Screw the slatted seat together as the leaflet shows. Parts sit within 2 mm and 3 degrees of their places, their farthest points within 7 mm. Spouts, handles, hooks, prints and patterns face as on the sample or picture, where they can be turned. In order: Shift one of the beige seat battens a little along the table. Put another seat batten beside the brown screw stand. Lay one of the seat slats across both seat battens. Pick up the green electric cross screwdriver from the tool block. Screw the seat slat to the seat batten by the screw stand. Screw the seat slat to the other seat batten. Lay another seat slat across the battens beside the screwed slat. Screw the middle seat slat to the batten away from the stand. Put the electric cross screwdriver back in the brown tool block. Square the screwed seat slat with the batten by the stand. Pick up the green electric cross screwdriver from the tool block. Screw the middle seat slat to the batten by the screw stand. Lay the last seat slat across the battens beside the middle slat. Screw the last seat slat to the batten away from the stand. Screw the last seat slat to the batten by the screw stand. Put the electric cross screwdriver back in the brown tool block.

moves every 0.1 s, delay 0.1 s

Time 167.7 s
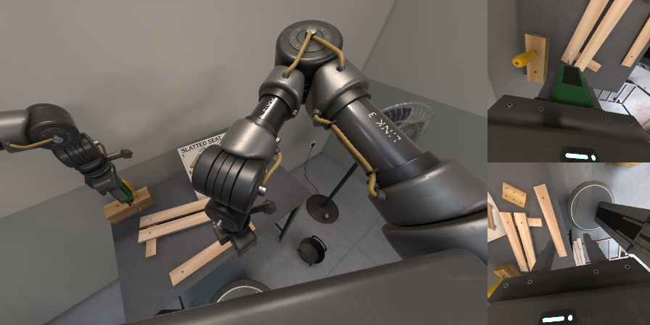C547 R495621286500600500556500417054e526525331 L394629328499600500557501418042e362536282

L560504501
L559505504
L558505507e539503534
L558505508e542503533
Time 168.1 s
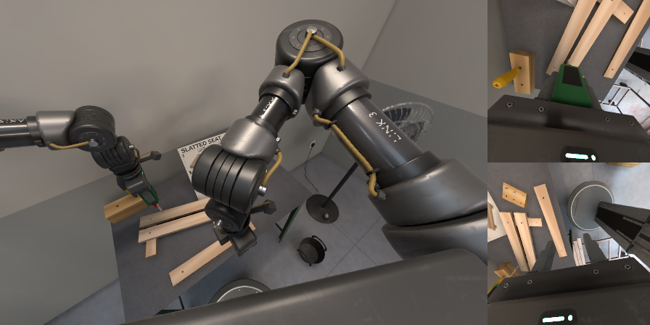C548 R495621286500600500556500417054e526525331 L420631328500600500557500418042e377538298

L558505508e544504531
L558505508e547506529
L558506508e548506526
L557505508e550507523
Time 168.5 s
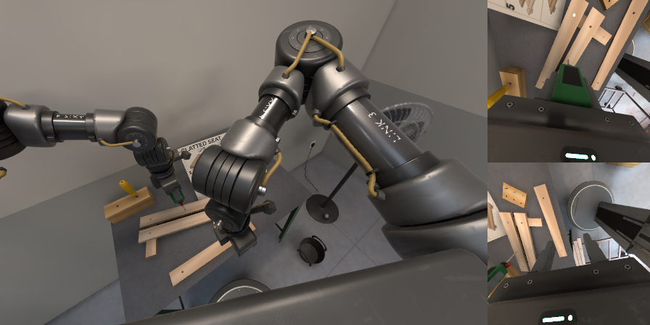C548 R495621286500600500556500417054e526526331 L443634332500600500557500418042e395540310

L558505508e550506520
L558505508e552506517
L558505508e553506514
L557505508e554508511
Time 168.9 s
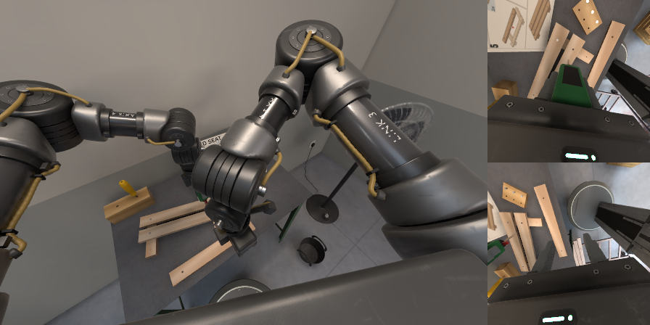C548 R495621286500600500556500417054e526525331 L463636335500600499557500418042e411542316

L557505508e553509508
L555505507e555507504
L547506506
L538507505
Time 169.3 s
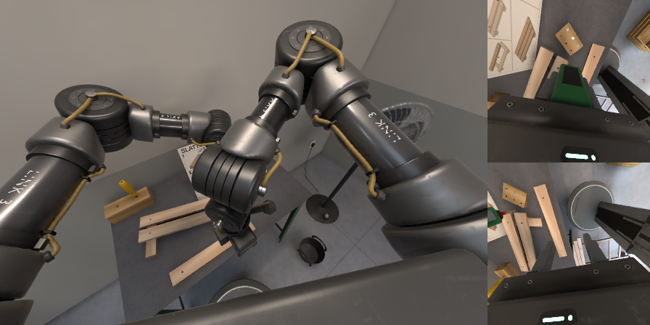C548 R495621286500600500556500417054e526525331 L485638338500600499557500418042e433546320

L522509503
L509510502
L501507501
L500503500
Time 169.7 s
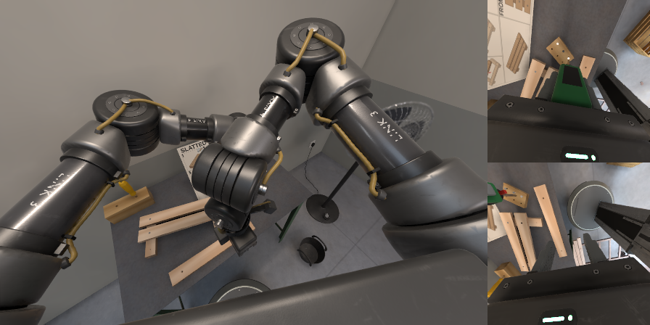C547 R495620286500600500556500417054e526525331 L496642339500600500557500418042e444548319

hold
hold
hold
L498504498
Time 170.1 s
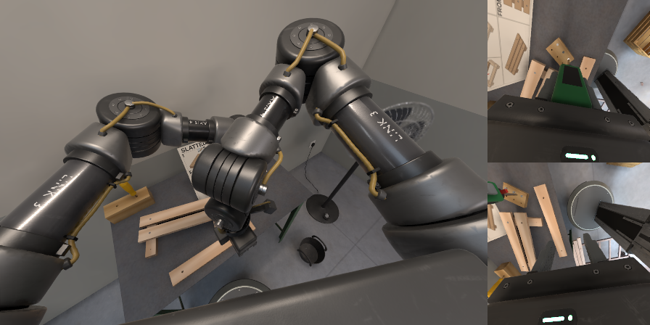C548 R495620286500600500556500417054e526525331 L496643340500600500557500418042e444549319

L497510497
L497513497
L498513498
L499511499
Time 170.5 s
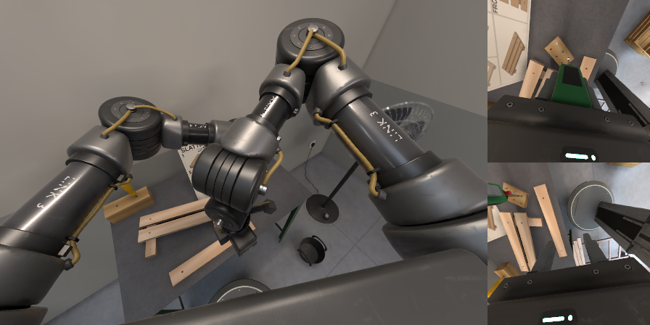C548 R495620286500600500556500417054e526525331 L496646339500600500557500418042e444552320

L500509499
L500506499
L500506499
hold
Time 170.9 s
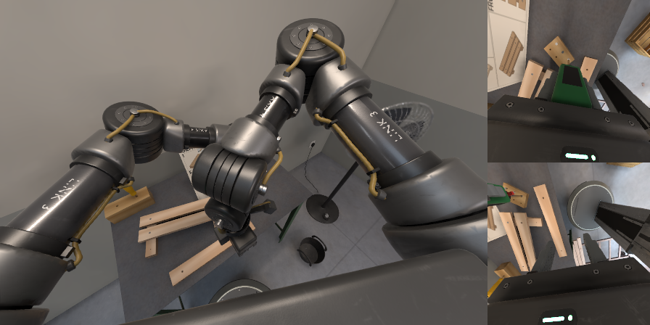C547 R495620287500600501556500417054e526525331 L495649339500600500557500418042e444554320

hold
hold
hold
L500496499
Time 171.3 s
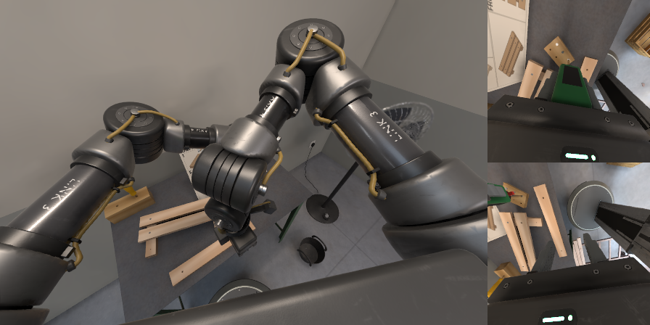C547 R495620287500600500556500417054e526525331 L495649339500600500557500418042e444554320

L499487500
L499471501e496478500
L496460500e491469500
L484462498e482467499
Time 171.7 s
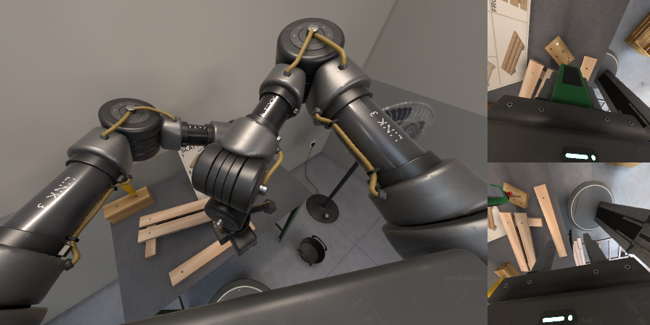C548 R495620286500600500556500417054e526525330 L495643338500600500557500418042e442547319

L468473496e470469498
L454485497e457479498
L448495497e452489497
L451502497e454495495
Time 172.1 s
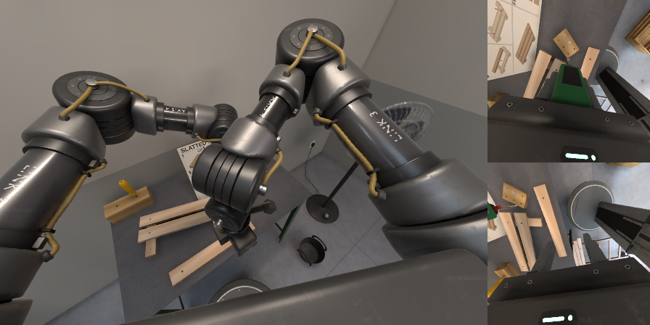C547 R495621287500600500556500417054e526525331 L484634338500600500557500418042e432540319

L461504497e466499495
L476505497e480503497
L490506498e490504499
L498506499e498504500
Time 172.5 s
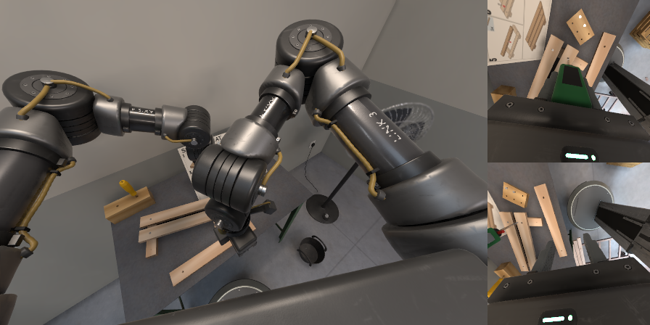C547 R495621287500600500556500417054e526526331 L469636337500600500557500418042e417540317

L500503500e499501500
hold
hold
hold
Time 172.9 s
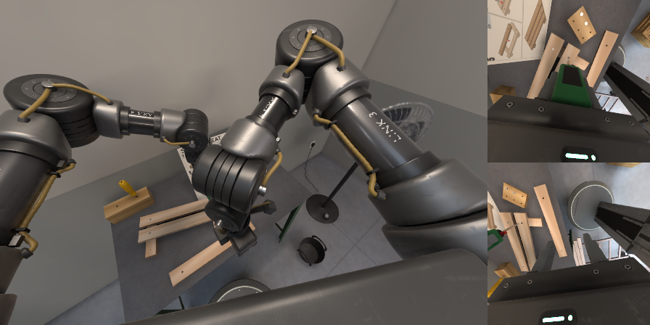C548 R495621286500600500556500417054e526525331 L468637336500600500557500418042e417540317

hold
hold
L499503499
L498508498
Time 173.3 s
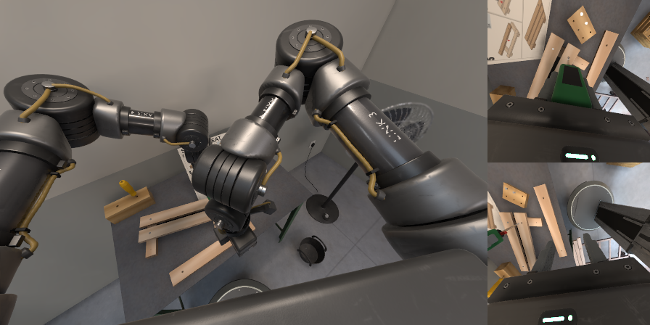C547 R495621286500600500556500417054e526525331 L468637337500600500557500418042e417541317

L497511497
L498510498
L500510499
L501510500
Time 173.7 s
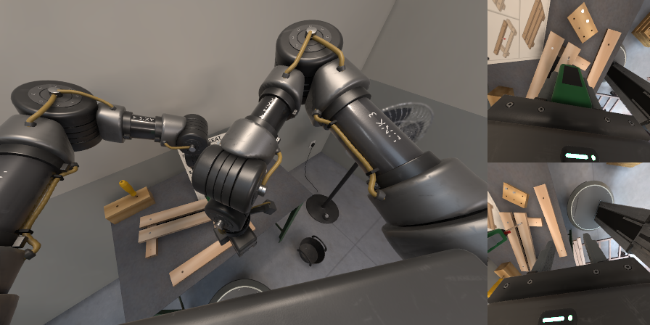C548 R495621286500600500556500417054e526525331 L467642336500600500557500418042e417544318

L501510500
L500508500
L500505499
hold
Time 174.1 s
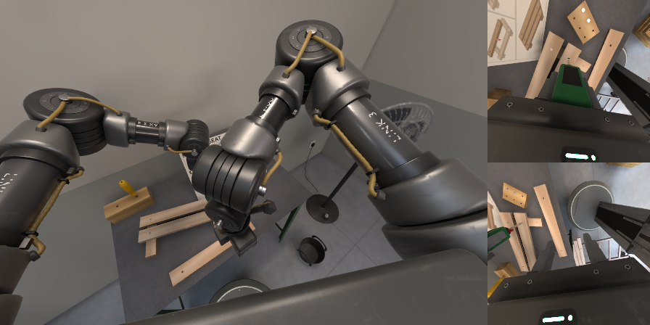C548 R495621286500600500556500417054e526525331 L467646336500600500557500418042e417547318

hold
L499504501
L499507502
L499508502
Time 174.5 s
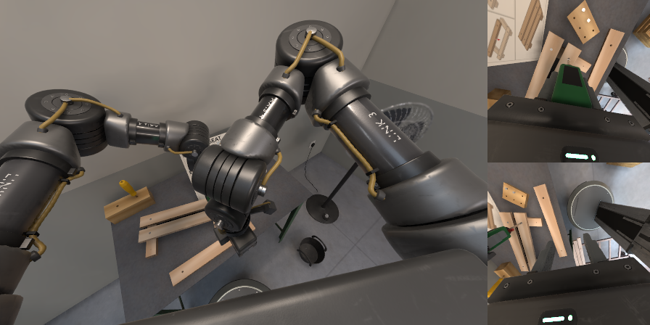C547 R495621287500600500556500417054e526525331 L467646336500600500557500418042e417547318

L499509501
L499510501
hold
hold
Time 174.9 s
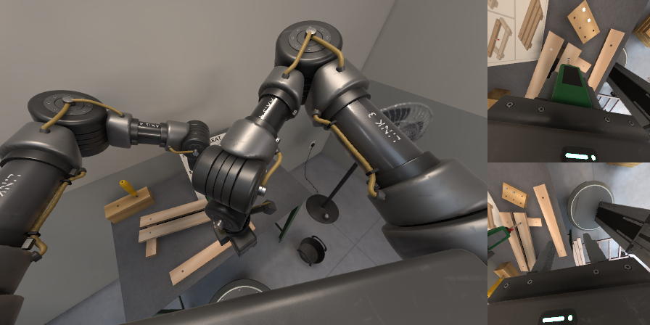C547 R495621287500600501556500417054e526526332 L467646337500600499557500418042e417548319

L499510501501500499500
L499510501
L499510501
hold
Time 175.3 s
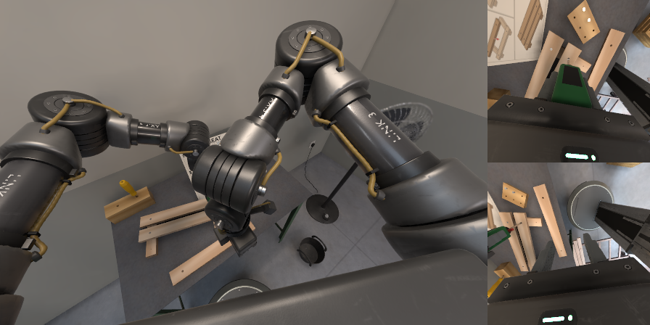C547 R495621287500600501556500417054e526526332 L467646337500600499558499418042e417548319

L499510502
hold
hold
L499510501
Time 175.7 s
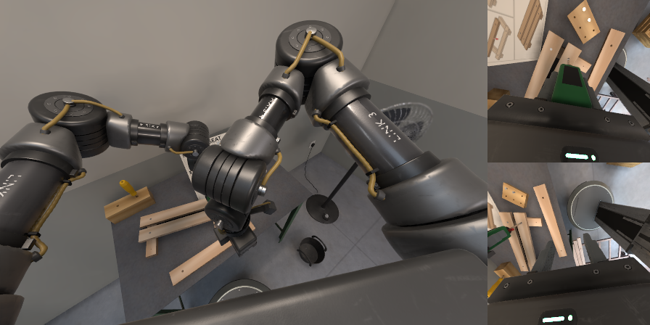C547 R495621287500600501556500417054e526525332 L467647337500600499558499418042e417548319

hold
hold
L500509502
L500509502
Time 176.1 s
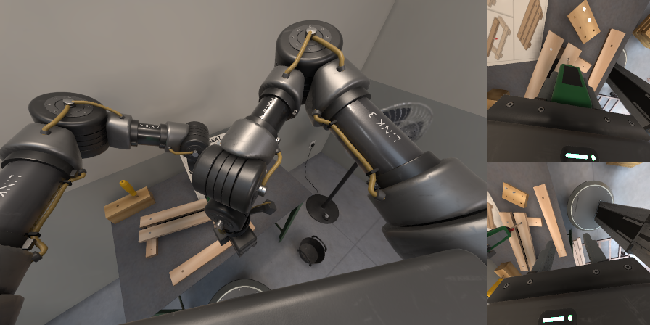C547 R495621287500600501556500417054e526525332 L467647337500600499558499418042e417549319

hold
L499509501
L499509501
hold
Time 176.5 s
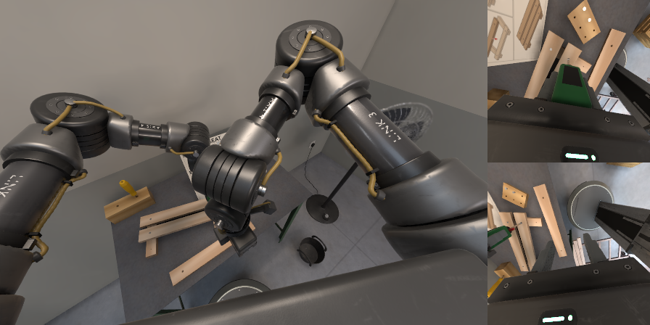C547 R495621287500600501556500417054e526525332 L467648337500600499558499418042e417549319

L500509502
L500509502
hold
L500509501
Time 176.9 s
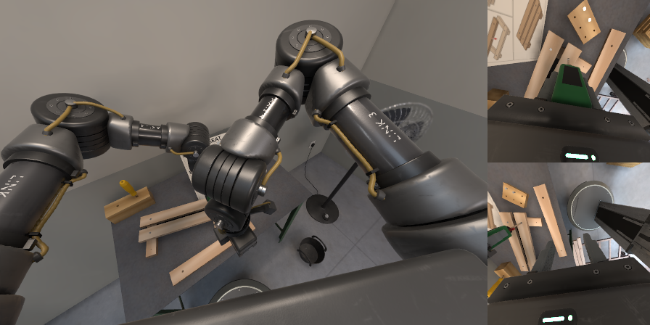C547 R495621287500600501556500417054e526525332 L467648337500600499558499418042e417549319

L499509501
L499509501
L499509502
L500509502
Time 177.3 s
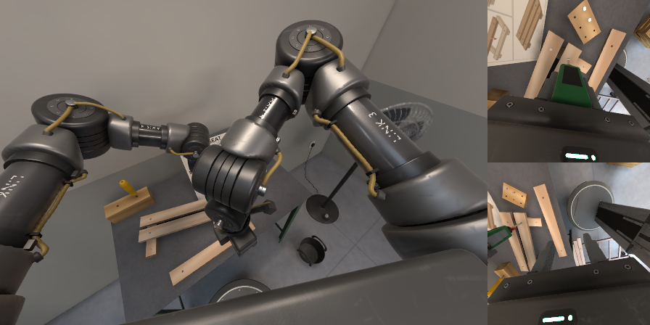C547 R495621287500600501556500417054e526525332 L467648337500600499558499419042e417549319

L500509502
L500510501
hold
hold
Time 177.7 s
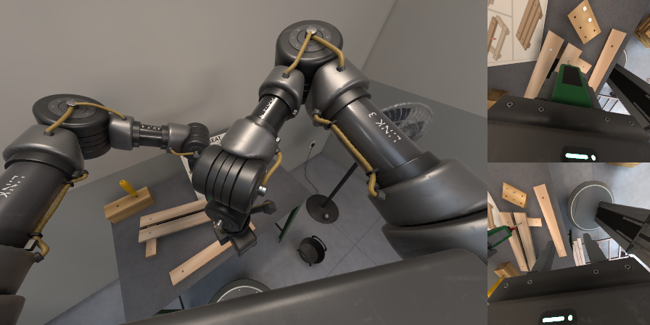C547 R495621287500600501556500417054e526525332 L467648337500600499558499419042e417549319

hold
L499510502
hold
hold
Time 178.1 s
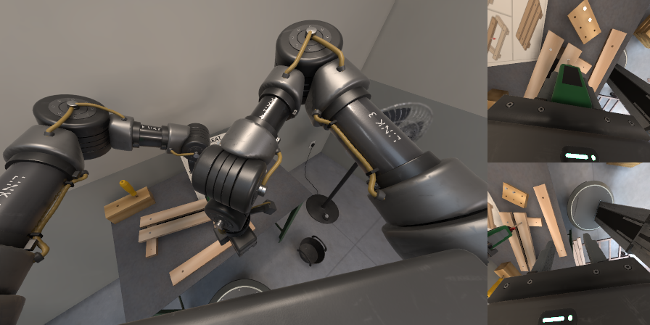C547 R495621287500600501556500417054e526525332 L467649337500600499558499419042e417550319

L500510501
hold
hold
hold
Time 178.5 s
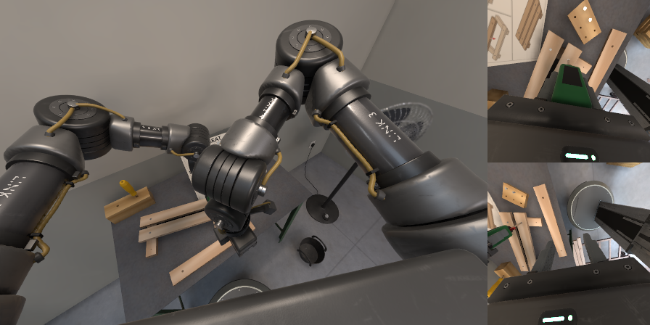C547 R495621287500600501556500417054e526525332 L467649337500600499558499419042e417550319

hold
L499510502
hold
hold
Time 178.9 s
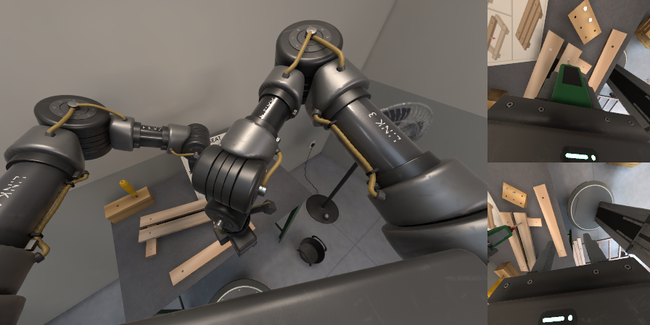C547 R495621287500600501556500417054e526525332 L467649337500600499559499419042e417550319

hold
R499507506499500500513 L500503501
R498516510 L500494502
R497528516 L500479504e498480499
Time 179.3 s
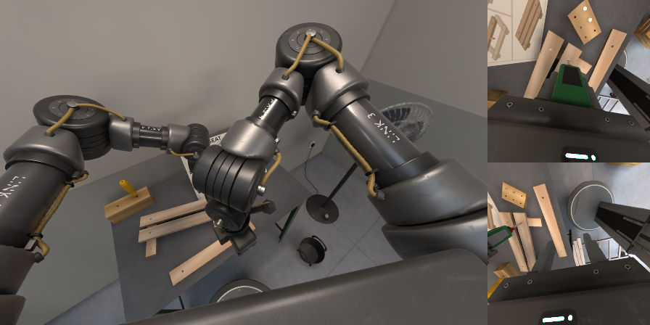C547 R495622288500600500556500417054e526526332 L467649336500600500558500418042e417550319

R497538519 L502465508
R497545521 L506461517
R497548521501500501500 L510465528
R496548523 L512465537
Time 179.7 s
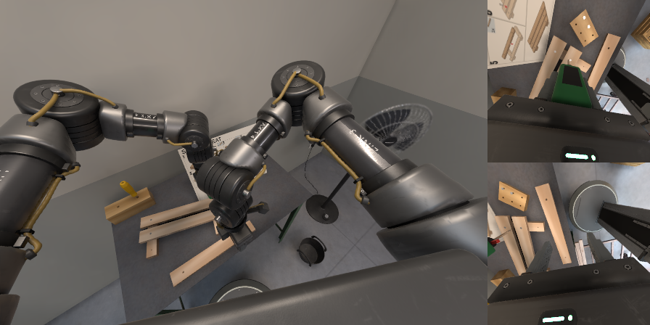C547 R493641296500600500556499417067e529545337 L469637343501600500557500418042e420541318

R496550525 L511464540
R496549525 L510465538
R496547523e507534501 L511464536
R496541519 L510468531e533484497
